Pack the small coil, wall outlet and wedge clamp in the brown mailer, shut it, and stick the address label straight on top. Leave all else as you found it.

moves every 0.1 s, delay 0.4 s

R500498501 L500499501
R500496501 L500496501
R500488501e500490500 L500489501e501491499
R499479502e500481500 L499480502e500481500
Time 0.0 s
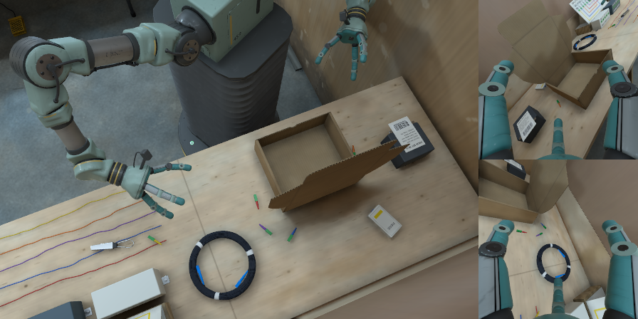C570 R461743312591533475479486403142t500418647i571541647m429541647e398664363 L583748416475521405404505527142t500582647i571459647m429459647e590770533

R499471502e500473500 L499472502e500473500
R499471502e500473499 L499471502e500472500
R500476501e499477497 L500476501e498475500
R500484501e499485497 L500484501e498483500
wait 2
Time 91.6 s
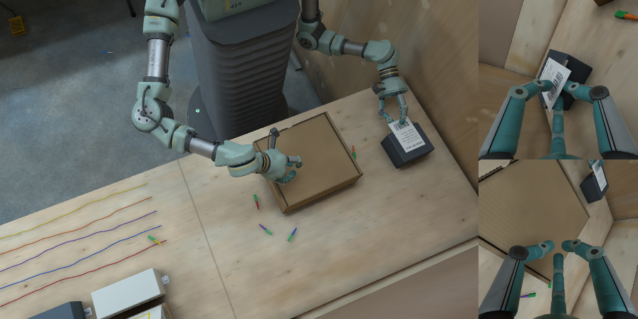C570 R542766339566573517557466425015t500484647i513508647m487508647e442729364 L638790389520531407412548497018t500515646i515491647m484491646e569790479

Lt500495500i495502500m504502500
Lt500495500i495503500m504503500
Li500500499m504503500e504499503
Lm504503500e509499510
Lm504503500e514499517
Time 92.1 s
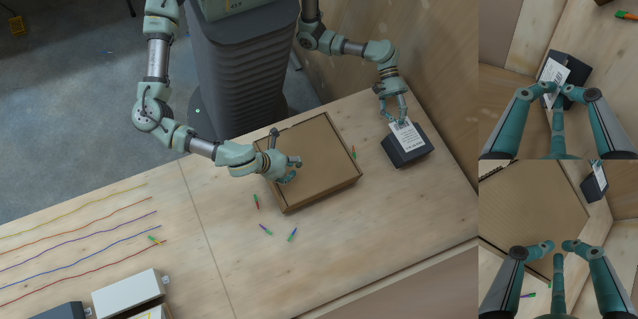C570 R542766339566573517557466425015t500484647i513508647m487508647e442729364 L638790389520531407412548498006t500509647i510494647m489493646e569790479

L500493502t500493496i491505495m507504496
L499483504t500483490i479512487m518511486
L497472505t500476483i471517477m527515476
L495467507t500478485i474515480m524514479
L485466501501500501500t500481488i477514483m521513483
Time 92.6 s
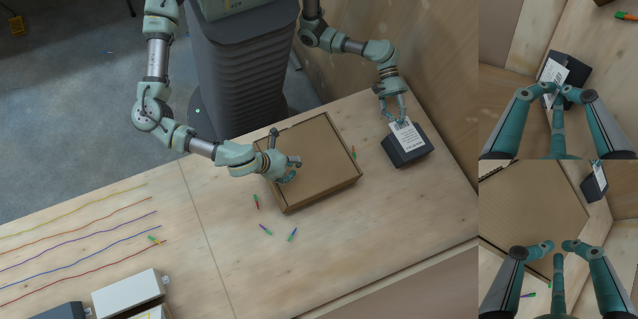C570 R542766339566573517557466425015t500484647i513508647m487508647e442729364 L638790389520531407412548497002t500507648i510494647m493496647e572790484

L471467491503500502500i478514484
L456470480504500503500
L447473474504500503500m521512484e477501466
L443476472504500503500e469500462
L441478472504500502500e472498467
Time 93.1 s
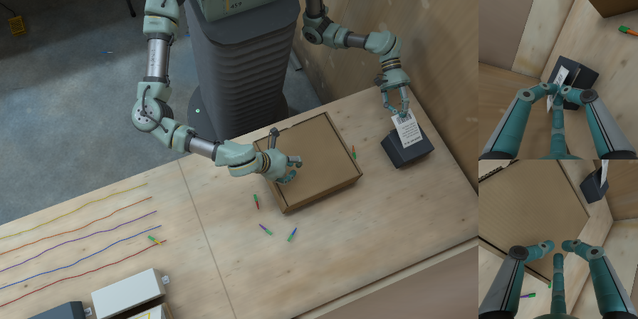C570 R542766339566573517557466425015t500484647i513508647m487508647e442729364 L634777389519533407412547498000t500505646i507495646m494497646e574790484

L441480473504500502500e484497478
L440482474503500502500e495497486
L440485475503500503500e501498487
L439486476503500503500e502497484
L438488478504500503500e502495481
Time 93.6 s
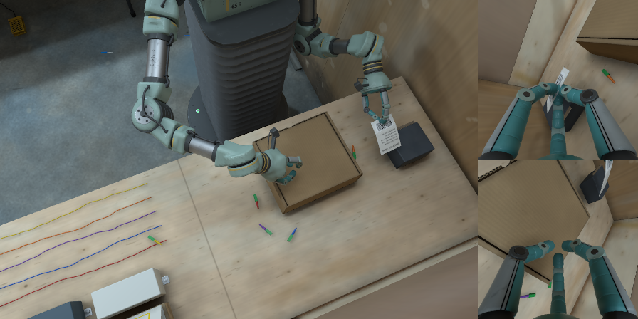C570 R542766339566573517557466425015t500484647i513508647m487508647e442729364 L610768377518539410410544500000t500505646i507495646m494497646e564790472

L436490480504500503500e500494479
L435493483504500502500e485494478
L434495485503500502500e481494478
L439496488503501502500e484494479
L448496491502501502500e497494481
